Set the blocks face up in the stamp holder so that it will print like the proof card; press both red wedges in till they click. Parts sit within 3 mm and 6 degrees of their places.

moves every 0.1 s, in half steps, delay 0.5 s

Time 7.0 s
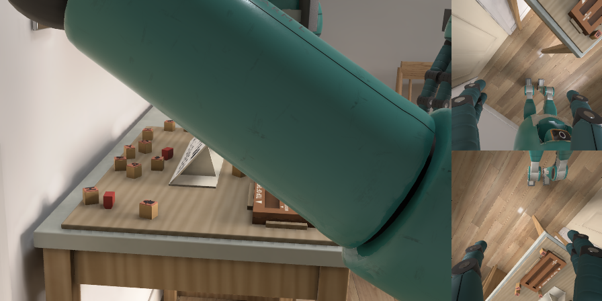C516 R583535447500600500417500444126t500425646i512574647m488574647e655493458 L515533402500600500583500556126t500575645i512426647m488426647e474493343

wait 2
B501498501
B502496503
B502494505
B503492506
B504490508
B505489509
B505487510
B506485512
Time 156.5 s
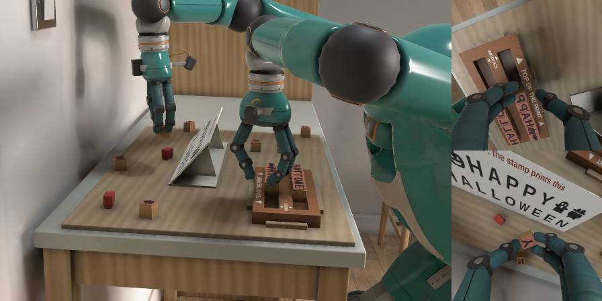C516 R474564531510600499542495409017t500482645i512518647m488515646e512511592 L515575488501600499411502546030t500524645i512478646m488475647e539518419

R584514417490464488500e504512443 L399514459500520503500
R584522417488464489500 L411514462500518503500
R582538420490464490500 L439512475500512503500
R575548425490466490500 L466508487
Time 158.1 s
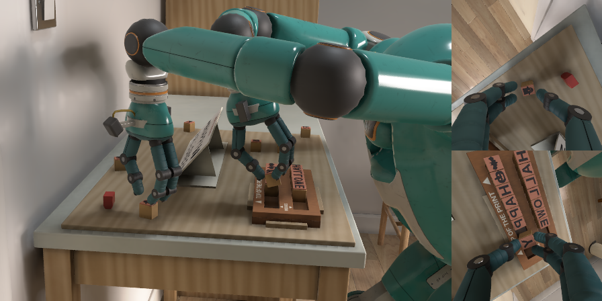C516 R520573486530595497587471461017t500482645i512518647m488515646e515520561 L472578470500600500427500569030t500524645i512477646m488477647e532524426

R499520504499508501500 L492512500
R499522504499508501500 L494518500500502500500
R500518500 L497520500
R500512500 L500518500
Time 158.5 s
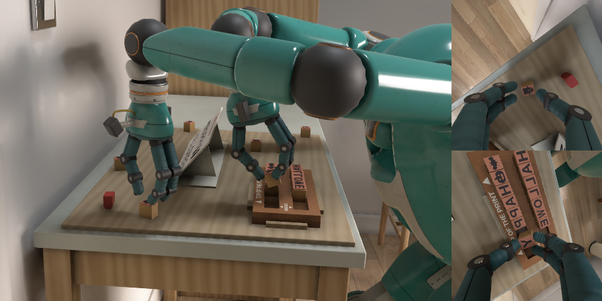C516 R520573486530595497587471461018t500482646i512518646m488515646e515520561 L472578470500600500427500569030t500524645i512477646m488477647e532524426

R497508500 L500512500t500496500i500503500m500505500
L500508500t500495500i500504500m500506500
R496500502500500503500 Lt500495500i500504500m500506500
R500500500502500513500 Lt500495500i500504500m500505500
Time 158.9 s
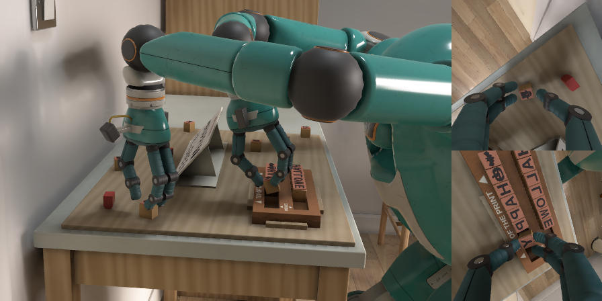C516 R520576486529596495586472457018t500482646i512518646m488515646e514521563 L471581470500600500428500570030t500524645i512477646m488477647e531525427

R503500500502500524500 Li500504500
R507502501502500532500e509460503 Lt500498499i500501500m500503499
R509504503502500532500 Lt500498499
R510506504503500528500 L500498500t500496499i500501500m500506498
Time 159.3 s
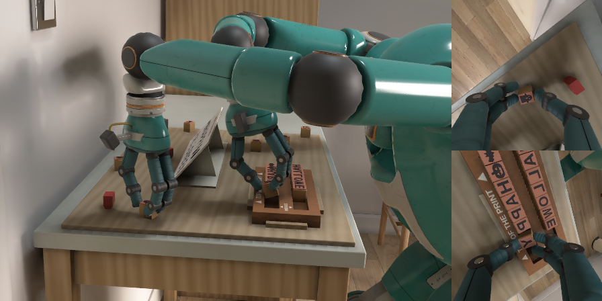C516 R520578486529596495586472457018t500482646i512518646m488515646e514522563 L471583470500600500428500570023t500521645i512480646m488481647e531527427

R510508504502500521500 L500494500
R509508505 L500486500
R503504506500500503500 L500480500
L500486500
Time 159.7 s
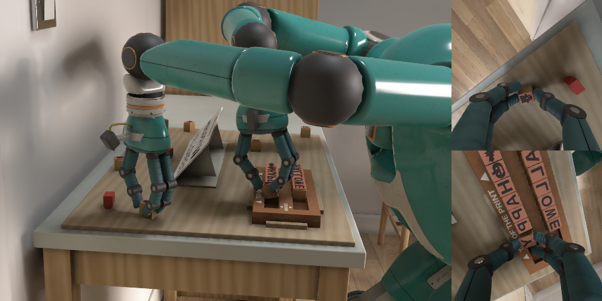C516 R520578486511599496589489457017t500482646i512518646m488515646e515517563 L471583470500600500428500570019t500519646i512483646m488482647e531527427

hold
Rt500504498i500497499
hold
Rt500503499i500497500
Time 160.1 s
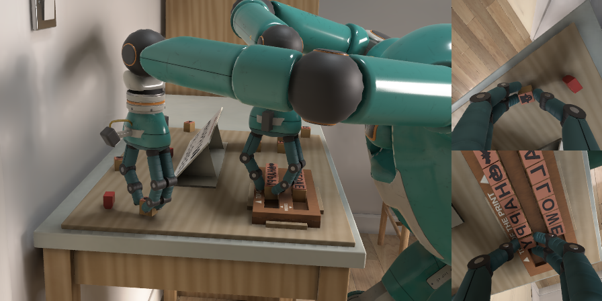C516 R521579487498600497590501457018t500482646i512518646m488515646e516513563 L471581470500600500428500570018t500518646i512484646m488482647e531526427

R500502500t500500501i500499500
Rt500498501i500500499m500501500 L500498500
R500500500t500497500i500501499m500503500 L500494500
R500496500t500496500i500503500m500504500 L501488501
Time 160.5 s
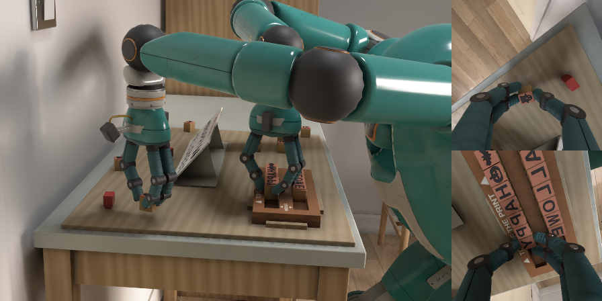C516 R521579487498600498590501457017t500482645i512518646m488515646e516513563 L471580470500600500428500570018t500518646i512484646m488482647e531526427

R500492500t500496500i500504500m500504500 L516480504500496497500
R500488503t500496500i500504500m500504500 L533472506500492494500e511480491
R496476513500506500500i500502500m500504501 L561470511500488489500e518474484
R491466530500514500500m500504501e499472530 L587476516498482484500
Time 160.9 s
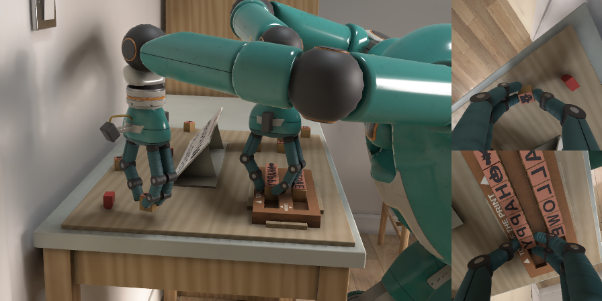C516 R521580487498600498590501457019t500481646i512519646m488515646e516513563 L471580470500600500428500570018t500518646i512484646m488482647e531525427

R480464558500526500500e494466558 L604482519497478480500
R474466583501536499500e491470582 L608488520497478480500
R468470600500542497500e491478599 L612498521495478479500
R466466605500546497500e498476606 L609500522495476479500
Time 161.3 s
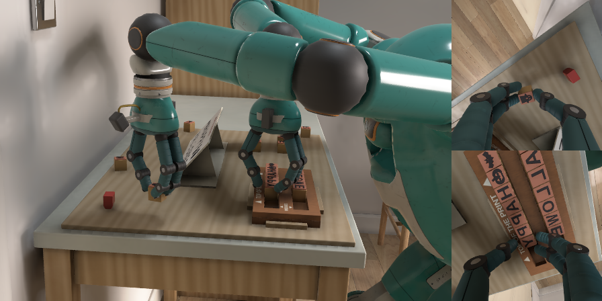C516 R521577488498600498589500455029t500476646i512523646m488521646e516511564 L478574472504600500425503566018t500518646i512484646m488482647e533522425

R466468608501548499500e507478606 L602504520494478480500
R466468605501546499500e514482602 L589506516494482483500
R466472605501546499500e519486599 L561506511495488487500
R464476607501548499500e525488598 L533504506497492492500
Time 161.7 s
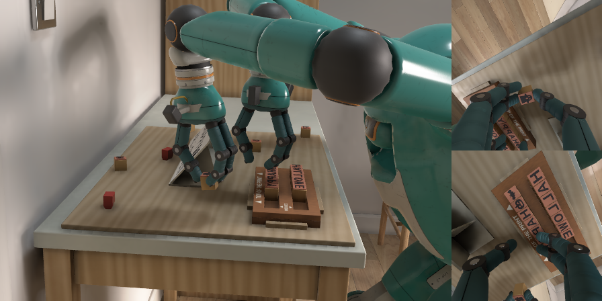C516 R517570502498600498579500438031t500475646i512523646m488523647e515506575 L498572475516599499417514555018t500518646i512484646m488482647e537519421

R466484608501546499500e529496594 L513504504e499508499
R464490607501546499500e532502588 L504502501
R466498605501546499500e534506583
R464500607501548499500e539508581
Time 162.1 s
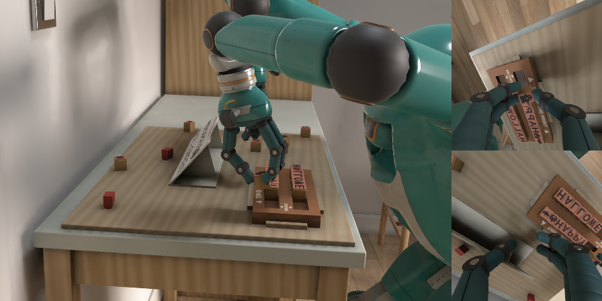C516 R508562528499600498549499413031t500475646i512523646m488523647e517501603 L520572479528596497413527540018t500518646i512484646m488482647e541517417

R466502605501546499500e540512574
R464504607501546499500e543512568
R464510607501548499500
R466518605501548501500
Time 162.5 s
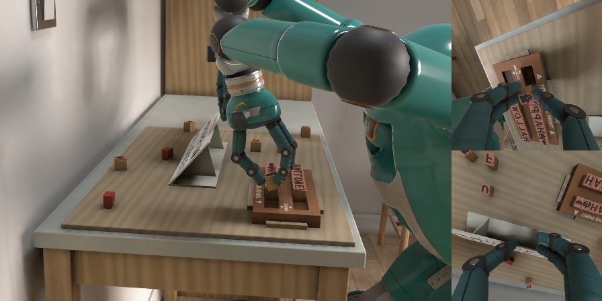C516 R501560551499600498516498401031t500475646i512523646m488523647e524501623 L522573480530595497412529539018t500518646i512484646m488482647e541518417

R466532605501546501500
R464540604501546499500
R463542606501546499500
R464542604500546500500e530516532
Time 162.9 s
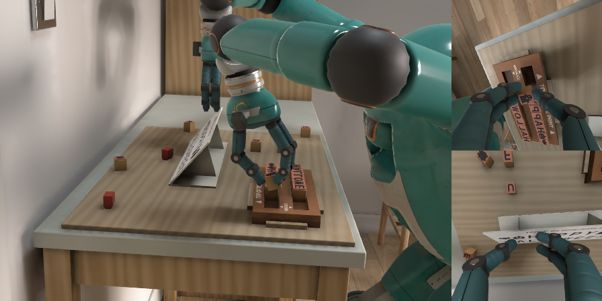C516 R494561572500600499485499401031t500475646i512523646m488523647e531503635 L522573480530595497413529539018t500518646i512484646m488482647e541518417

R467542598501544501500
R472536584501538501500
R480526558501526499500
R489512531500514500500
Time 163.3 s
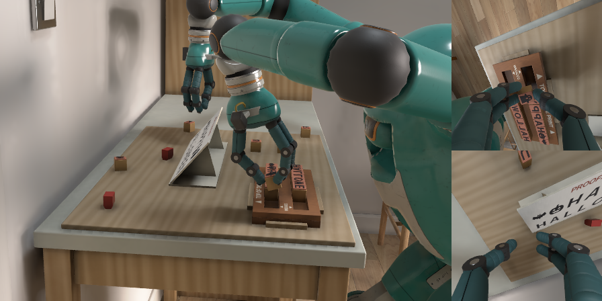C516 R486569598500600499448499415031t500475646i512523646m488523647e540510649 L522573480530595497413529539018t500518646i512484646m488482647e541518417

R496504510
hold
R500500500
hold
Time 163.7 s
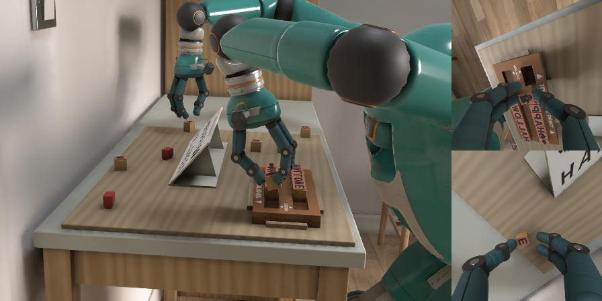C516 R480577616500600500427500432031t500475646i512523646m488523647e544513653 L522573480530595497413529539018t500518646i512484646m488482647e541518417

hold
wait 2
R503506497 L500510503501504499500
R504514496 L500518503501508496500
R503520497 L500522503500506497500
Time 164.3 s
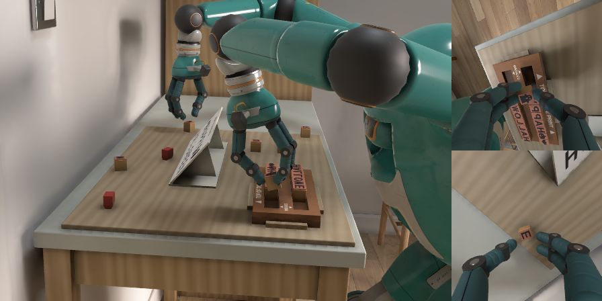C516 R480577617500600500425500434031t500475646i512523646m488523647e545513654 L522573480530595497413529539018t500518646i512484646m488482647e541518417

R501520499 L499518501
R500518500 L497512500
R500514500t500505499i500497500m500496500 L497508500
Rt500506499i500496500m500495500 L496504502
R500504500t500506500i500496500m500495500 L496502502500500503500
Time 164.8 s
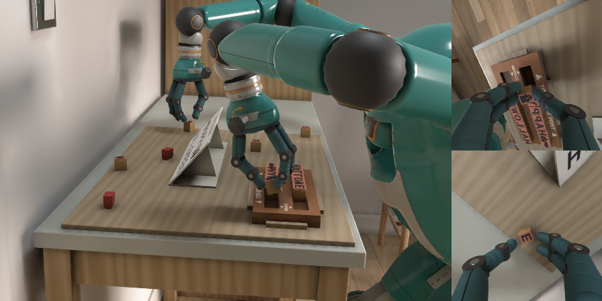C516 R480580617500600500425500434031t500475646i512523646m488523647e545514654 L522576480532595497415530542018t500518646i512484646m488482647e540520418

Rt500505500i500496500m500495500 L499500499502500513500
Rt500503500i500496500 L504498498502500524500
Rt500502499i500498499m500498499 L508500500504500531500
R500498500t500502499i500498499 L510502501504500534500
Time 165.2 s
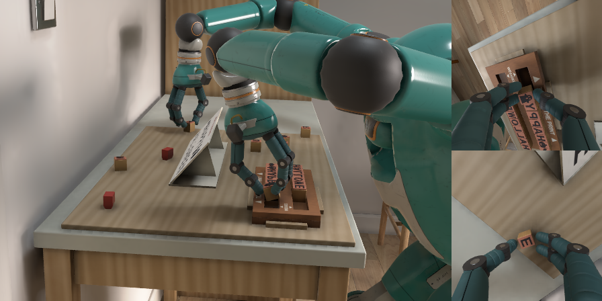C516 R480583617500600500425500434025t500479645i512521646m488520647e545515654 L521578480532595496415530542018t500518646i512484646m488482647e539521418

R500496500t500504499i500497499m500498499 L510504501503500528500
R500492500 L510506504502500521500
R500486500t500503499 L506506506
R500482500i500496499 L503504506
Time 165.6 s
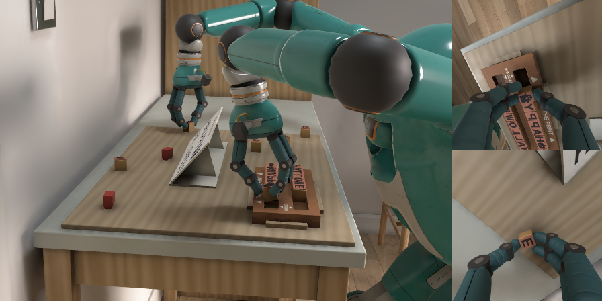C516 R480583617500600500425500434018t500482646i512519647m488516646e545515654 L521578480517598498411517543018t500518646i512484646m488482647e543519415

R500488500 L502504504
R500496500
hold
hold
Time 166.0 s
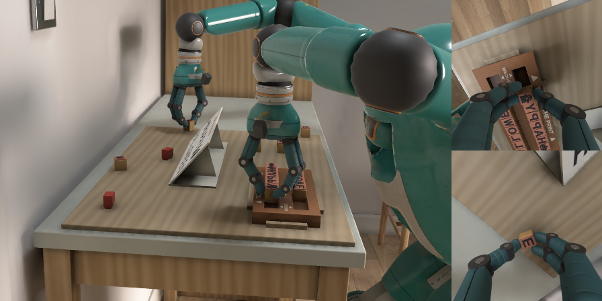C516 R480581617500600500425500434017t500483645i512519647m488514646e545514654 L523579481501600499410501543018t500518646i512484646m488482647e547519412

R500494500 Lt500498499m500503499
R500486497500498500500 L501502501t500499500m500500501
R507472484501492501500 L501500501t500502500i500498500m500498500
R513460466501486501500 L500498500t500503500i500497500m500497500
R525450436502474504500e497476489 L500492500t500504500i500495500m500496499
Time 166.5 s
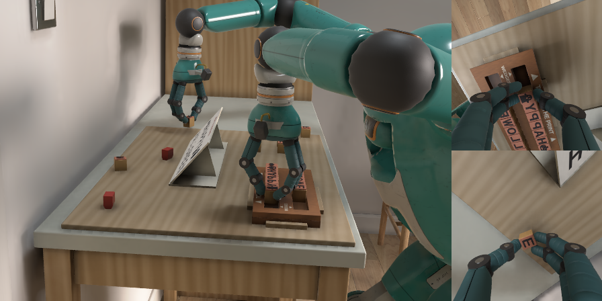C516 R480579617500600500425500434017t500483645i512519647m488514646e545514654 L523580482501600499410502543018t500518646i512484646m488482647e547519412

R538448411502462504500 L499488499500502500500t500501500i500499500m500499500
R544448396503456506500 L491480497500512500500t500504500i500496501m500497500
R546452389502452507500 L482474496501526501500
R544458387502452507500e469470460 L466474492501548501500i500497500m500498499
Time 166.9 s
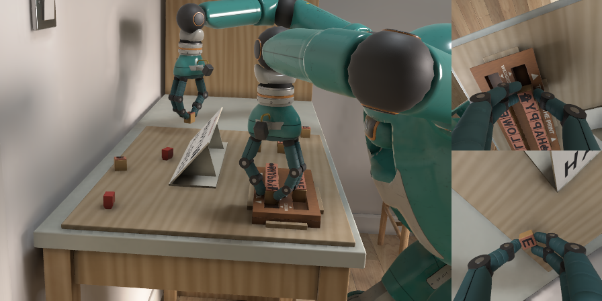C516 R482574613499600500429499430017t500483645i512519647m488514646e545512653 L523580482502600499410502543021t500520646i512483646m488481647e547519412

R544466387503454506500e465466450 L452476487500568500500e493496504
R544478387506452506500 L443480487500582500500i500499500e490500507
R546490389506452506500 L437484487501590501500i500499500e486504512
R546498389506452506500 L436490486501592501500e483512512
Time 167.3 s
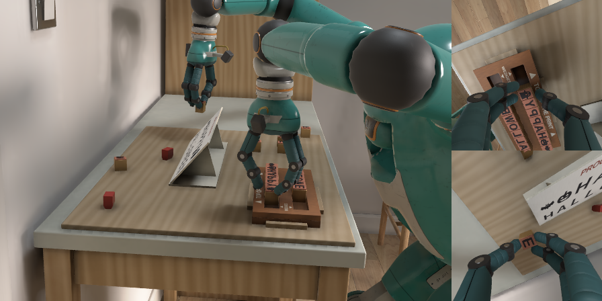C516 R489564595495600501450498413016t500483645i512519647m488514646e543508650 L522576481501600499413502549028t500523646i512479647m488478647e547518412

R546502389504454507500 L439494486500590500500e483510512
R544506387506454506500 L443496487499584501500
R544512387507452507500 L450498488500574503500
R544516387507452507500 L464500491501552501500
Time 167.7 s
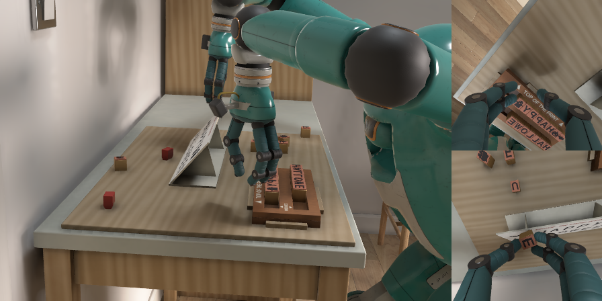C516 R500558567489599502488501401016t500483645i512519647m488514646e533500636 L510571479501600500456501590031t500525646i512477647m488477646e545518414

R545522386509454505500e472490382 L480500495500530500500
R544524387509454505500e482492377 L493500499499512501500
R544524387509454505500e490498377
R544524390510454507500e500504373
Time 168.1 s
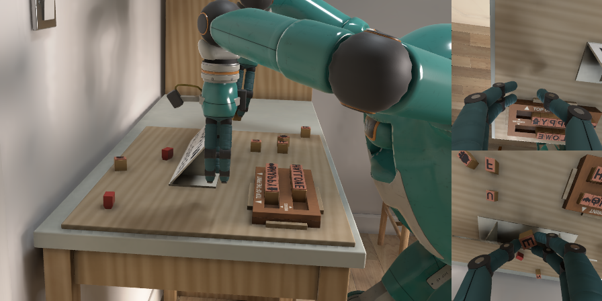C516 R509559543483599502523506403016t500483645i512519647m488514646e523496616 L497570476500600500515500599031t500525646i512477647m488477646e541520417

R544524387510454507500e508510372
R544522387511454505500e520512375
R544522390511454505500e528518381
R541524396511456505500e534522389
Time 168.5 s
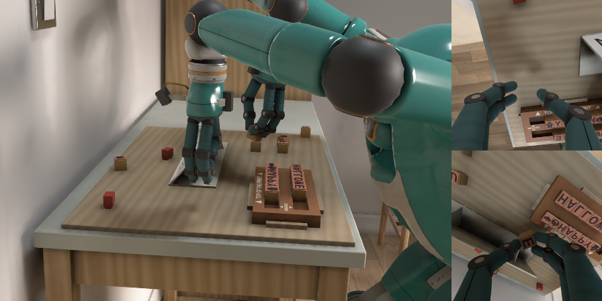C516 R519564518478598503554514417016t500483645i512519647m488514646e519495589 L495570475500600500528500596031t500525646i512477647m488477646e540521417

R536522410510462504500e536520407
R524516437507474504500
R513510466503486503500 L500500500
R504504487
